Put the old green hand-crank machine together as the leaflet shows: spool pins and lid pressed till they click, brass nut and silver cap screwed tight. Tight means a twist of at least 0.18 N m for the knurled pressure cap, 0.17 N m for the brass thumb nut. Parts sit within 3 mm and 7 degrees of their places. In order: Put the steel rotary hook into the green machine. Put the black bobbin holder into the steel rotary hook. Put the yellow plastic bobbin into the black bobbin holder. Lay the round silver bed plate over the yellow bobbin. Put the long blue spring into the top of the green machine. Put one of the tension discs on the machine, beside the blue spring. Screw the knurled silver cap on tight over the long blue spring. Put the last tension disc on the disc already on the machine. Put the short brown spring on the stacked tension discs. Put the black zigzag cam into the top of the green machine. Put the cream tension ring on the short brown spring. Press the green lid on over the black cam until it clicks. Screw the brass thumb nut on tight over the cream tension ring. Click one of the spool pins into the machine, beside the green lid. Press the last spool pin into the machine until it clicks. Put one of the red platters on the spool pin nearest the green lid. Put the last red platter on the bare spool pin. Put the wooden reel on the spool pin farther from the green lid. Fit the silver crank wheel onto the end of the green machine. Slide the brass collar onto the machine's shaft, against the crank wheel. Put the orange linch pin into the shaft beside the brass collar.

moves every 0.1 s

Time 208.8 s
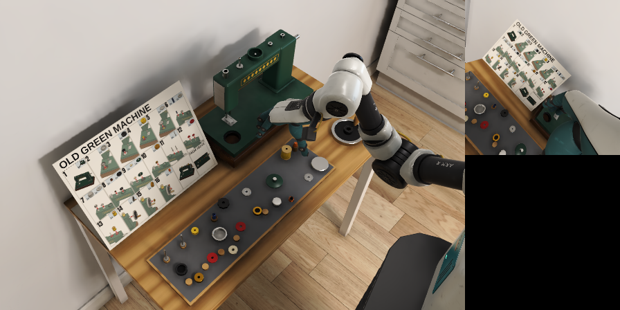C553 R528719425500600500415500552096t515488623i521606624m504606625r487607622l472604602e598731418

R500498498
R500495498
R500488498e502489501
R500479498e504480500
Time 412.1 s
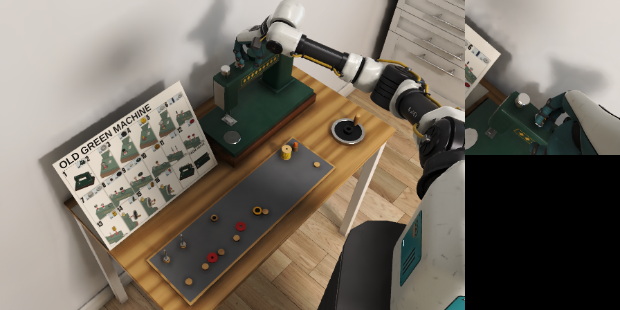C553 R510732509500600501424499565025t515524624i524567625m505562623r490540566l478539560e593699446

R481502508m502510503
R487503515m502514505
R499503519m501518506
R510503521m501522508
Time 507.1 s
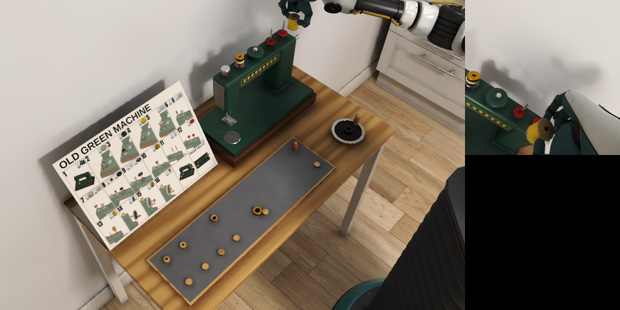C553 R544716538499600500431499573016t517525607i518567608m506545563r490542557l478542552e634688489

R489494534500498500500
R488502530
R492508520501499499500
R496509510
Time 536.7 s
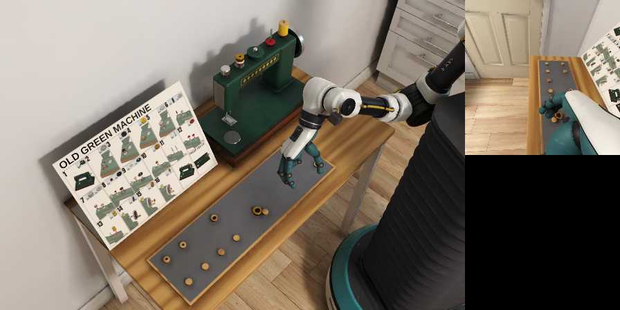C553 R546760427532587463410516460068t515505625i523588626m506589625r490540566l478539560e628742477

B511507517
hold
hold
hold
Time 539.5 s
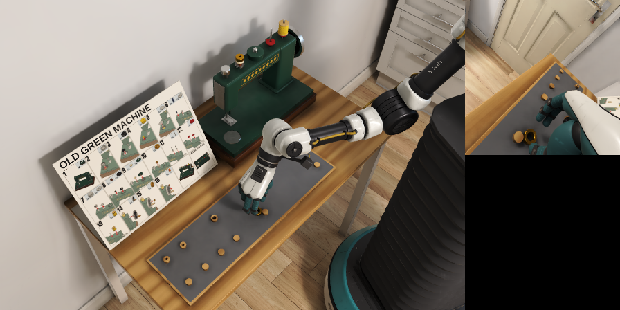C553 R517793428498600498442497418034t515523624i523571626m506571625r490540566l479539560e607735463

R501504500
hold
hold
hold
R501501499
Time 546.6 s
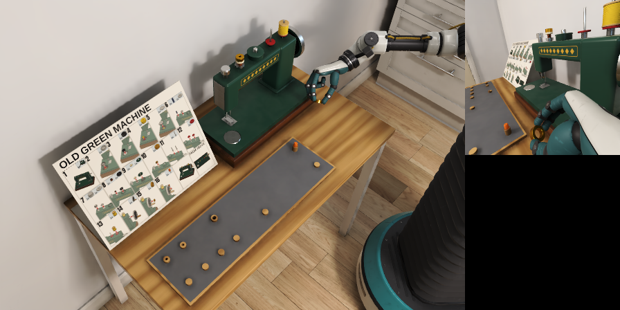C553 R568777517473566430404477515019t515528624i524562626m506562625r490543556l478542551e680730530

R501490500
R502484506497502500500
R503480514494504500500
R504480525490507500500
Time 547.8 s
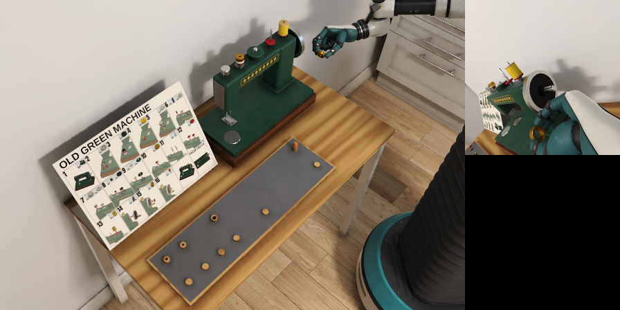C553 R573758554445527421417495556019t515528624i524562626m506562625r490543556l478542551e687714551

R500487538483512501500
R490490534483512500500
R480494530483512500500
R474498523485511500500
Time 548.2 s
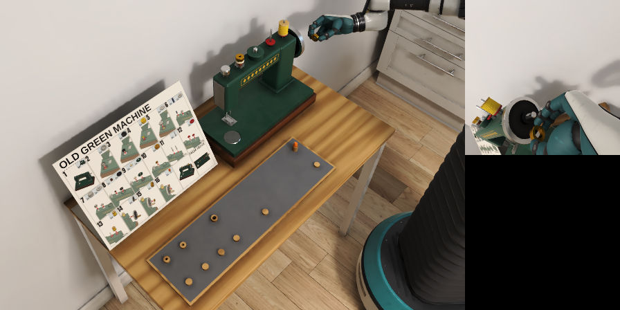C553 R568755569432508427428509569019t515528624i524562626m506562625r490543556l478542551e681713551

R472500517487510500500
R478499509490507500500
R486498503494504500500
R494498500
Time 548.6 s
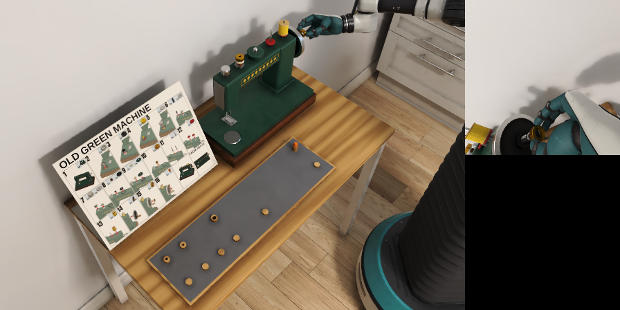C553 R559755573426500432433518573019t515528624i524562626m506562625r490543556l478542551e669713546

R499497499500501500500
hold
hold
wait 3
R502497498
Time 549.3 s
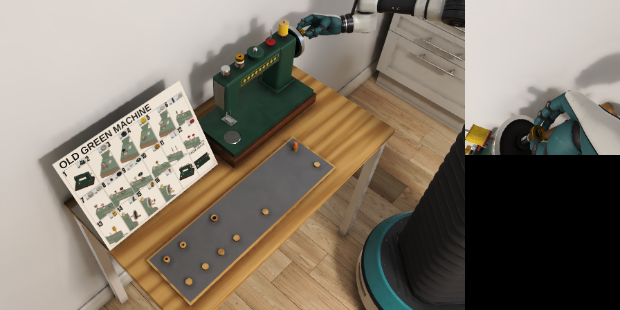C553 R559755573426500433434517573019t515528624i524562626m506562625r490543556l478542551e668713546

hold
hold
hold
R499497497
R498496494
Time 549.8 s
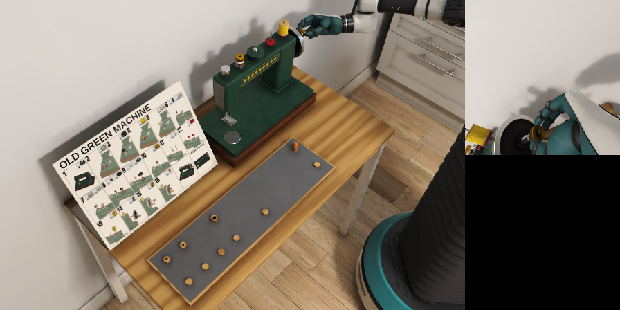C553 R559755573426500433434517573019t515528624i524562626m506562625r490543556l478542551e668713546

R496496492
R494497490
R492498489
R492497489
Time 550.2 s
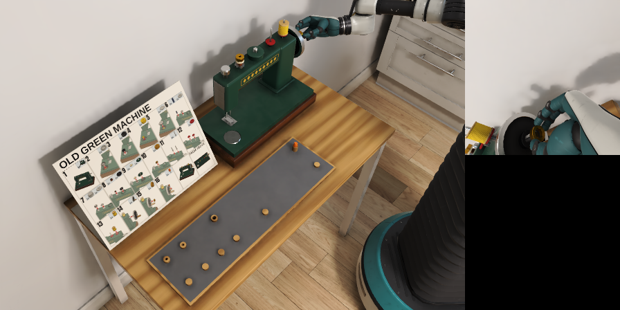C553 R557755570426500433434517573019t515528624i524562626m506562625r490543556l478542551e668714544

R491497488
R491497488
R493497490
R496497494
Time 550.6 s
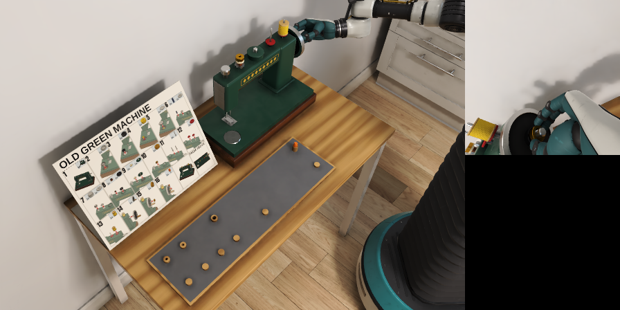C553 R553754566426500433434517573019t515528624i524562626m506562625r490543556l478542551e666715542

R499498496
hold
hold
R501497498
hold
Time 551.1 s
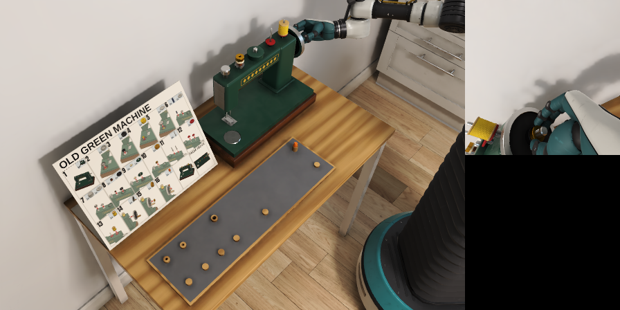C553 R552755565426500433434517573019t515528624i524562626m506562625r490543556l478542551e666715542

hold
R501497499t501505499i500496499m500498499
Rt500501500i500499500m500499500
R502498499t500498500i500502500m500502500
R502498499t500496500i499504500m500504500
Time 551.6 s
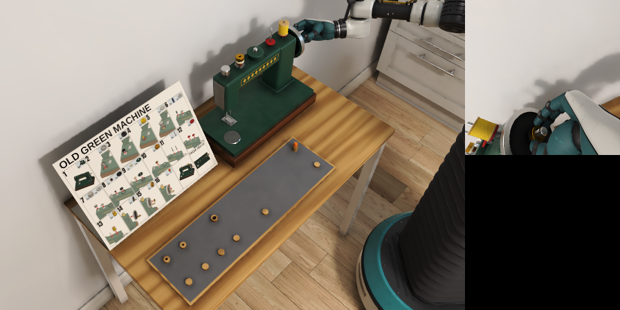C553 R552755565426500433434517573022t515526625i524563626m506563625r490543556l478542551e666715542

R504498502t500494500i500510500m500508500r500499502l500499501
R507497505t500496500i500508500r500500504l501498505
R512497510t500499499i500504499m500504500r500499504l500499504
R517497512501499500500t500501500r500497504l501498504
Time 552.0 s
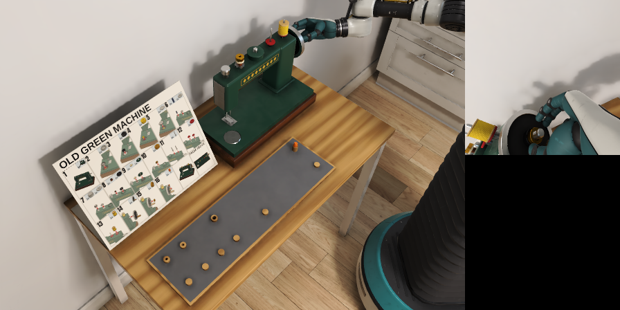C553 R554754568426500433434517573034t515522624i524571626m506571625r490542560l478540554e667715543

R522497509503498499500r500497504l501499504
R525496502507496499500r500499505l501499504
R528496492511494498500
R529496484514491498500
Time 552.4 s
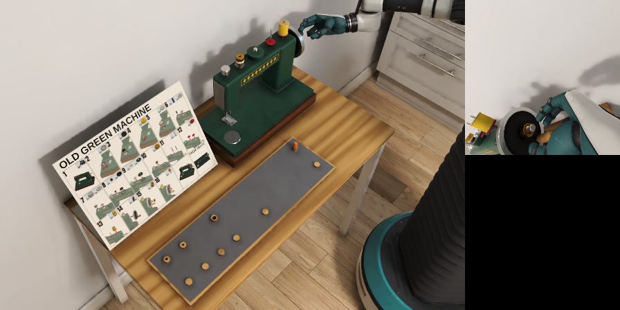C553 R563754570428505430431514572033t515523625i523571625m506571625r490540565l479539558e677714549

R528498476516490497500
R524500473517490497500
R518505470517489497500
R513509469517489497500
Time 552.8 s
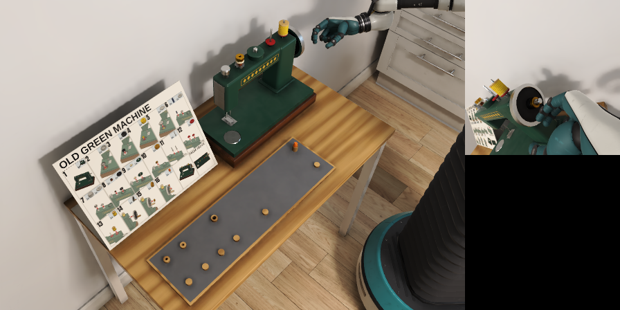C553 R574756559440527424422500562033t515523625i523571625m506571625r490540566l479539559e690710554

R509513467517489497500
R507514466517490497500
R504513465516490496500
R501511465517490497500
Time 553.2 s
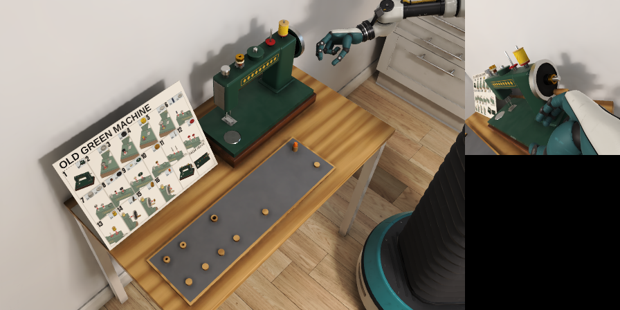C553 R578763546453547425413491549033t515523625i523571625m506571625r490540566l479539559e694713552

R494510465517489497500
R488509465518489497500
R483507465518490497500
R482507465518491497500
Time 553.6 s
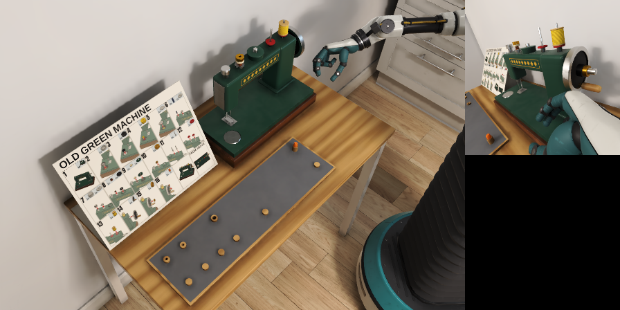C553 R575767534465564431407486534033t515523625i523571625m506571625r490540566l479539559e691724542

R482507465517490497500
R482507464518490497500
R482507464518490497500
R482507464518490497500
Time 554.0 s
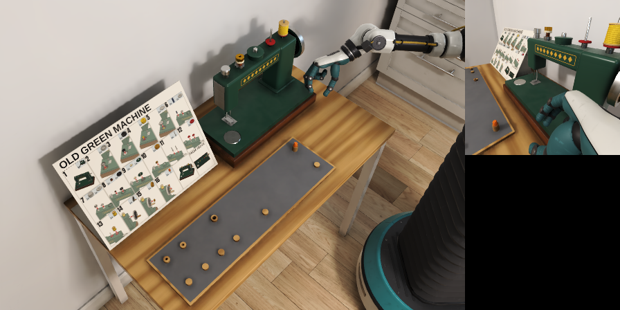C553 R567772519478582447403484516033t515523625i523571625m506571625r490540566l479539559e680733526

R482507465517490497500
R482508464517490496500
R483508464517490496500
R483507464518490497500
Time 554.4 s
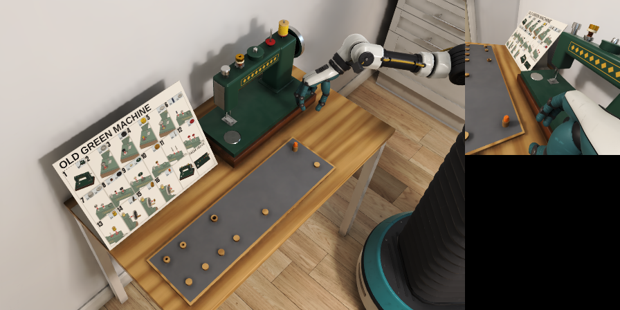C553 R560776505489593465401488498033t515523625i523571625m506571625r490540566l479539559e668736508

R483507464518490497500
R483508464517490497500
R484509465516490497500
R486510467515491498500
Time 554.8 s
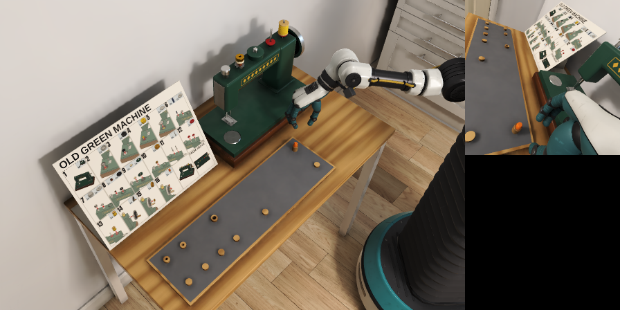C553 R553780492497599487402495482033t515523625i523571625m506571625r490540566l479539559e656734491

R490512475512493498500
R493514482509495499500
R497512491
R500509496
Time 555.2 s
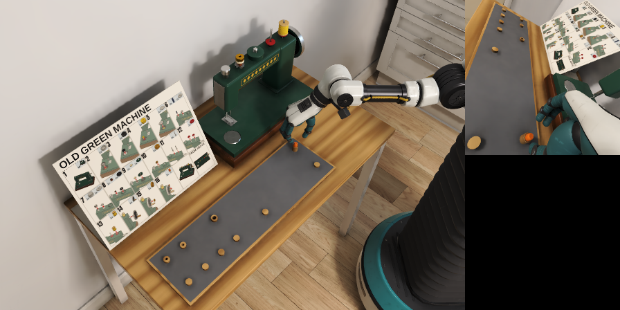C553 R549786485500600500403500474033t515523625i523571625m506571625r490540566l479539559e651730482

R501504500500500500500
hold
hold
R501499499
hold
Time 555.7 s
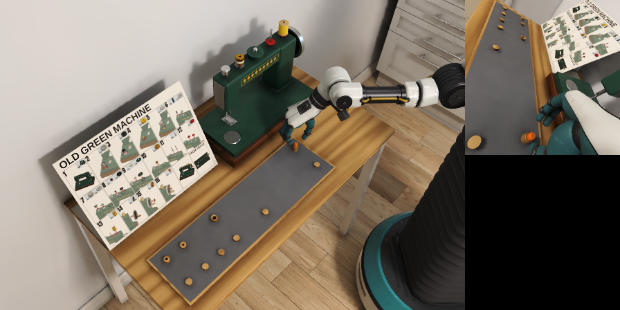C553 R549788485500600500403500474033t515523625i523571625m506571625r490540566l479539559e650730483

R501500499t500506500i500496500m500495500
R501503500
R501508500t500505500i500496500m500495500
R501512500i500496500m500497500
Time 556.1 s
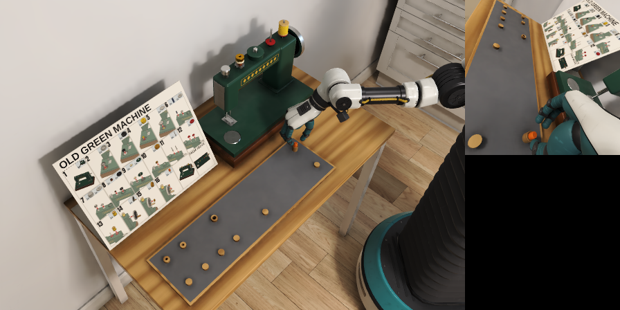C553 R549790485500600500403500474023t515528625i523567625m506566625r490540566l479539559e650730483

R501511500t501510497i500497499m500496498r500500499
R501508500t500501500i500498500m500499500r500500501
R500504500t500509498i500497500m500496499r500500499
Rt501515495i499493498m499493498r500500497l500500498
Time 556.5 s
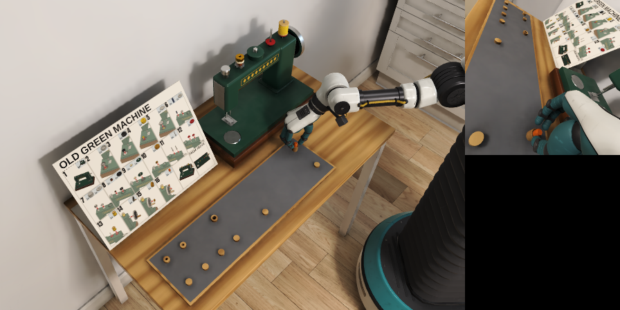C553 R549794485500600499403500474015t515534624i523564625m506563624r490540566l479539559e649729483

R501499499t500496501i500501501m500501501r500500501l500500501
R501498499t499490502r500500502l500500501
Rt499488503m501505502r500500502
Rt500495501
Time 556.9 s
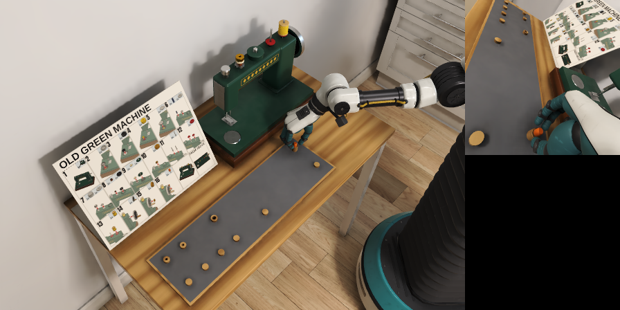C553 R549794485500600500403500474017t515531624i523564626m506563625r490540566l479539560e649729483

Rt500499500m500501500
hold
R501499500t500501500
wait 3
Rt500506500i500494500m500495500
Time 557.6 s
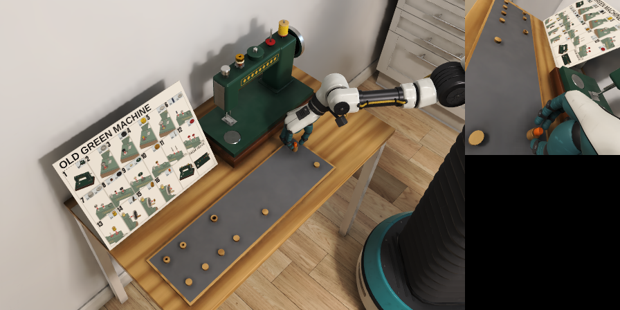C553 R549794485500600500403500474020t515529625i523564626m507565625r490540566l479539560e649729483

R500499499
Rt500506500i500493500m500495500
Rt500506500i500493500m500494500
Rt500505500i500493500m500495500
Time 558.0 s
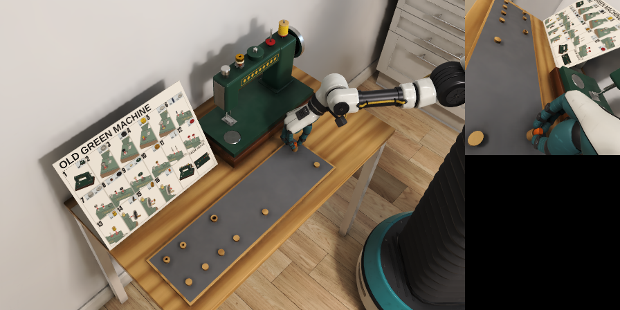C553 R549795485500600500403500474007t515536625i524557626m507558626r490540566l479539560e649729483

Rt500501500i500498499m500494500
Rt500505498i499495498m500498499
Rt501510497i499494498m499497498r500500499l500501499
R502495499t501512496i499494498m499496497r500500497l501500497
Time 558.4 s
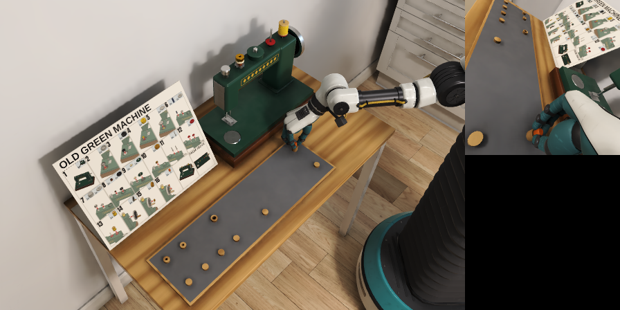C553 R549795485500600500403500474004t514536625i524555626m506556626r490540566l478539559e649729483

R502490499t502511497l501501497
R501482499r500500497
R501477499t502509497r500500497l501500498
R501473501501501500500m500495498l500500498
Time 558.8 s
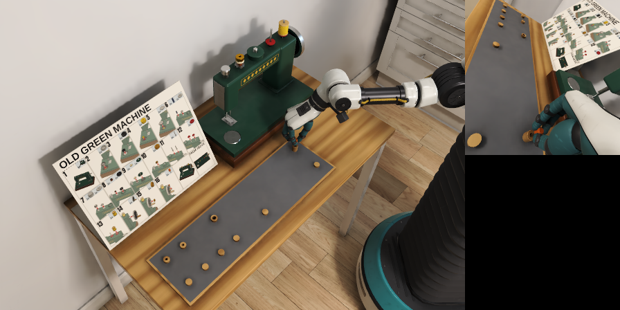C553 R549789485500600500403500474002t515538625i524554626m506556625r490540562l479540556e650730483

R502470505500503500500i498494498r500500497l500500498
R503466514500507500500
R506464524500511500500r500501497l500501498
R508463532500515500500
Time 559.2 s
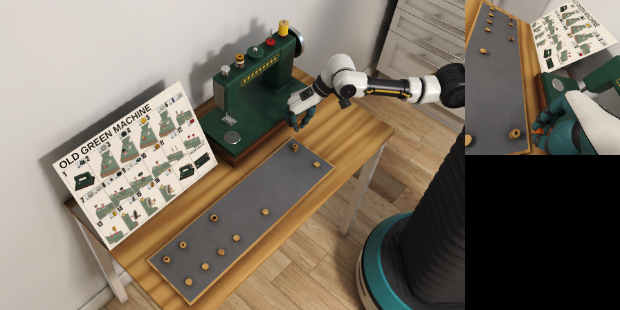C553 R550776491500600500401500483002t515538624i524554626m506556625r490540559l479540554e652732485

R509462537500517500500t502510497l500501498
R509460540500519500500t502511497r500501498
R509461540500519499500t502512496i498493497m500494497l500501499
R510461540500519499500r500501499l500501499
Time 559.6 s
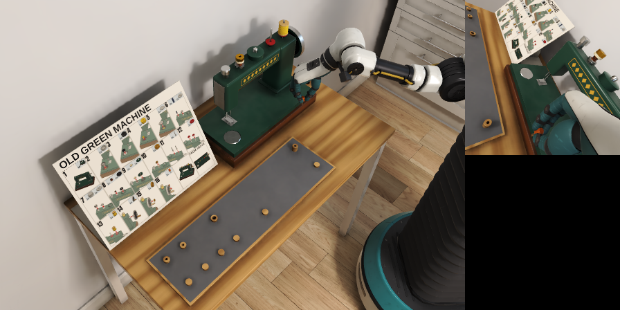C553 R553763505500600499400500505002t515538625i524554626m506556625r490541557l478541552e654732492

R509461540501519500500t502512496r499502499
R510460541501520500500
R510459541500520500500
R509460540500519500500
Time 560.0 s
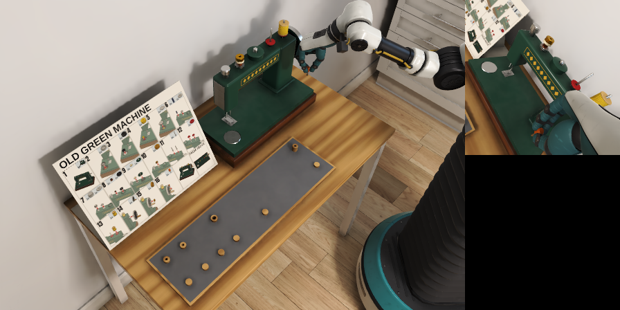C553 R557748521500600500405500532002t515538624i524554626m506556625r490543556l478542551e653730502

R508461540500519500500
R506464541501519499500
R502466544501519499500
R495473545500519500500
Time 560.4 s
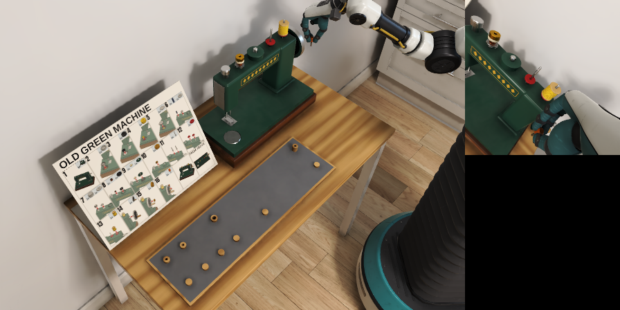C553 R560732541500600500419500558002t515538624i524554626m506556625r490543556l478542551e648724512

R489477548500519500500
R487483547500518500500
R486488543501517500500
R490498532501513500500
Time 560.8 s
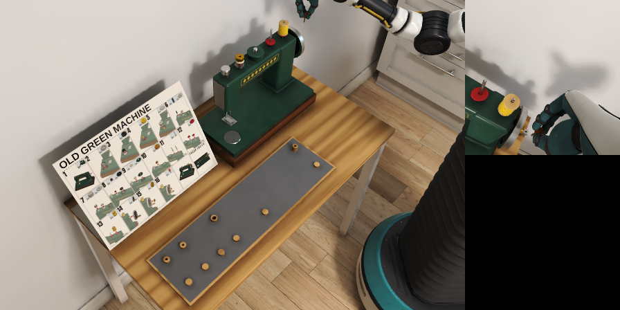C553 R555726560500600499436501577002t515538624i524554626m506556625r490543556l478542551e639713519

R494508520501508500500
R498518508501504501500
R500523502
R501525499
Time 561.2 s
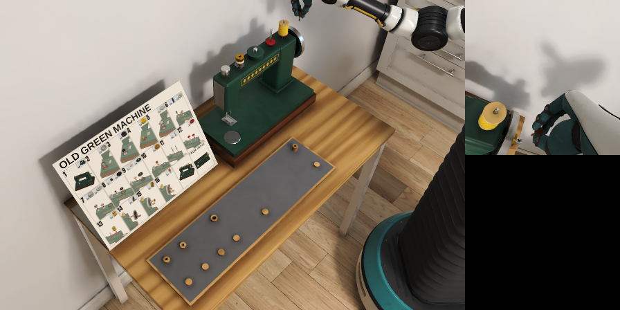C553 R553732566500600499443500582002t515538624i524554626m506556625r490543556l478542551e638711519

R501523499
R501517498
R501510498
R501504499
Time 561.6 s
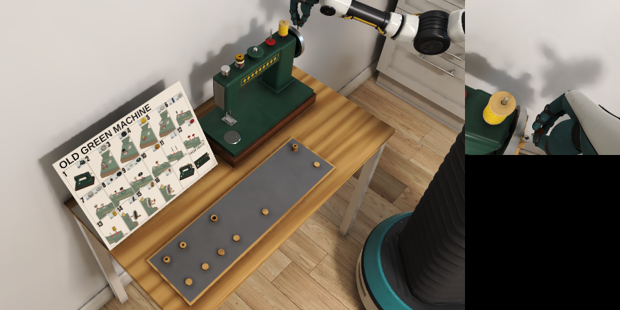C553 R553740566500600500443500582002t515538624i524554626m506556625r490543556l478542551e640714518

hold
R501498499
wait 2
R501500498501500500500
R502503497502500500500
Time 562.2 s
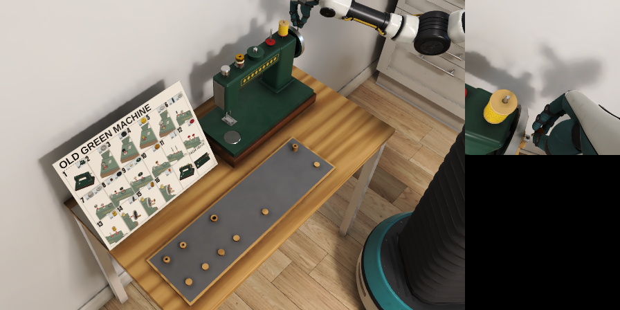C553 R553741566500600500443500582002t515538624i524554626m506556625r490543556l478542551e640714518

R502507496503500501500
R502509496503500501500
R501510498
R501509499
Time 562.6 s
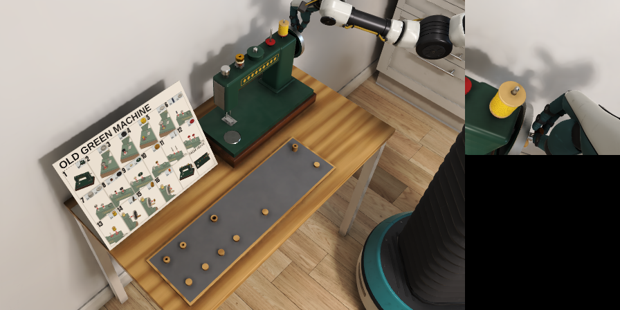C553 R553745565499600504443497582002t515538624i524554626m506556625r490543556l478542551e642717517

R501508499
R501507499
R501506499
R501503499
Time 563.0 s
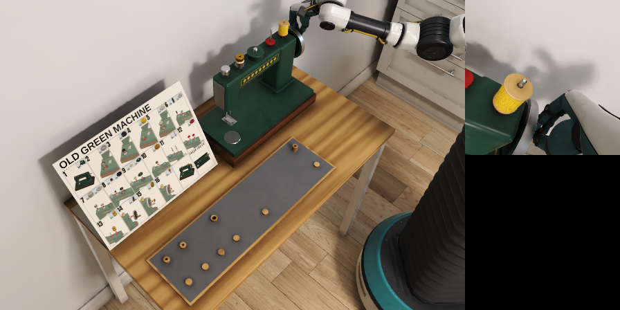C553 R553749565499600503443497582002t515538624i524554626m506556625r490543556l478542551e642717516

R502501499
R502500499
hold
hold
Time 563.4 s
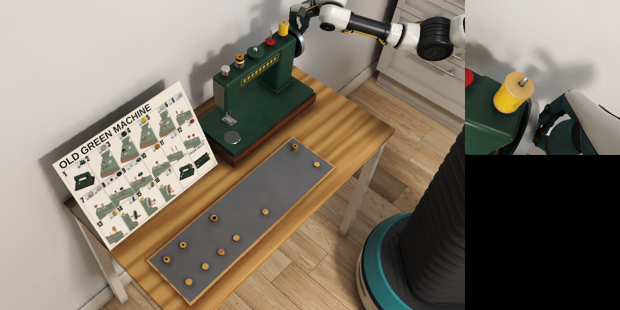C553 R553749565499600504443496582002t515538624i524554626m506556625r490543556l478542551e643717516

Rt502509497i499495498m500495497
R502498499t501503499i500499499m500499499
Rt500499500i500501500m500501500
Rt500497500i500503500m500503500
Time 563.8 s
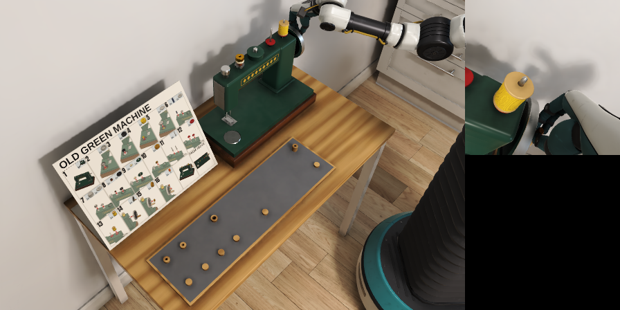C553 R553749565499600504443496582004t515537625i525555626m506557625r490543556l478542551e643718516

R501495499t500495500i499506500m500505500
R502491499t500485500i501516500m500515500r500499502l500500503
R502483500t500489500i499514500m500511500r500498506l501498505
R504479499500498500500i499507500m500506500r500499504l501497504
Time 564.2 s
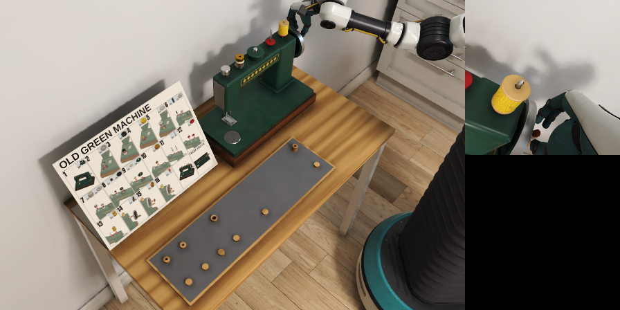C553 R553747565499600504443496582024t515528625i525566626m506567625r490542557l478542553e643717517

R508477496500495500500r500499506l501498504
R513480492500492500500m500499500r500499505l500500503
R518482488500488500500r500498503
R521485485499484499500r500500502l500500502
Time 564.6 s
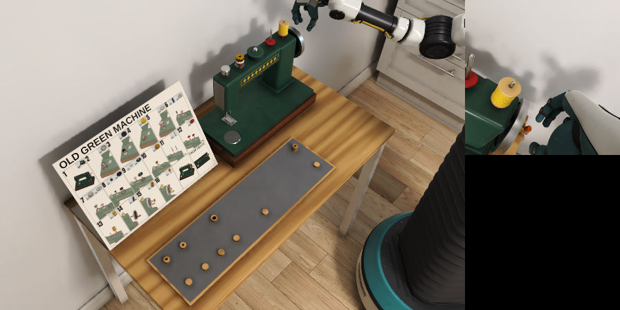C553 R558739563498600504435496575031t515524625i523570626m506569625r490540565l478540558e647719520

R523487482499482499500
R524488481499481499500
R525488481498481499500t500501500
R524488482498481499500
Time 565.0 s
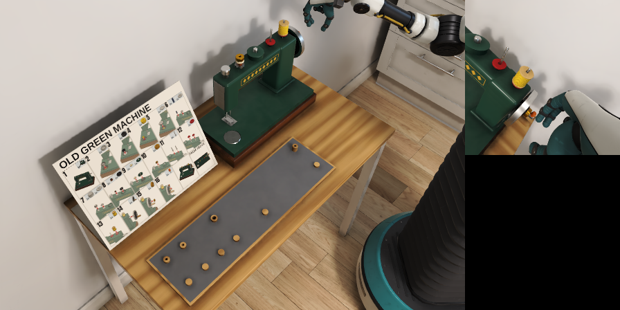C553 R567734556499600502417498556031t515524625i523570626m506569625r490540566l478539559e658723528

R523489483498482499500l501500500
R520490484499484499500
R516492487499488499500
R510494491499492500500
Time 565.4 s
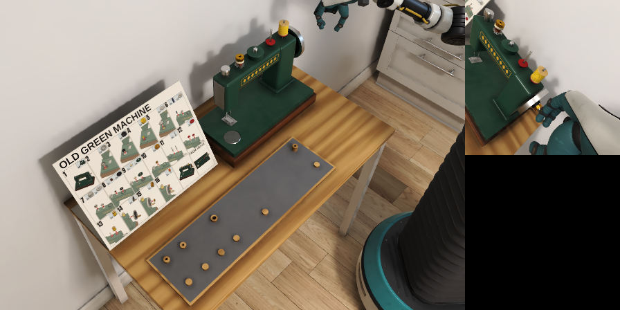C553 R574731550500600501408499538030t515525624i523570626m506569625r490540566l479539559e668721537

R505496495499496500500
hold
hold
R500498499
hold
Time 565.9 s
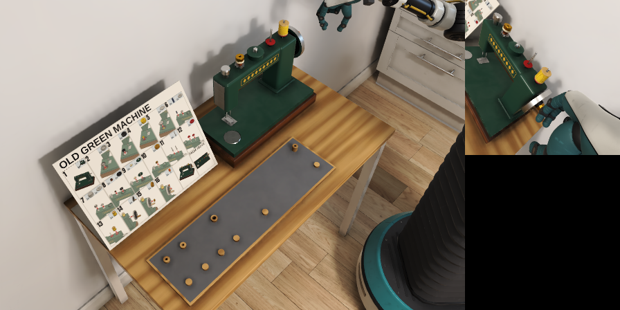C553 R576731548500600500406500533030t515525624i523570626m506569625r490540566l479539559e670720539

B502501502
B509505508
B519510517
B528515526
